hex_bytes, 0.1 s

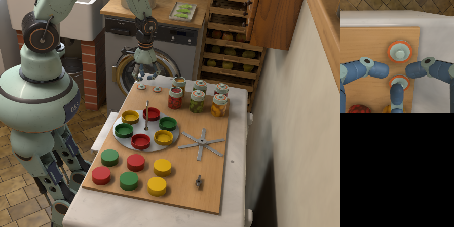R -49 822 1380, 0 100 0, 65 0 76, 25, tips 0 -20 133, 18 10 132, -18 10 132. Base. Camera 885, 5 59 81, 100 -8 0

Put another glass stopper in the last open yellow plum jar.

8337F082E800800800D30800800800800800800800800800800800800
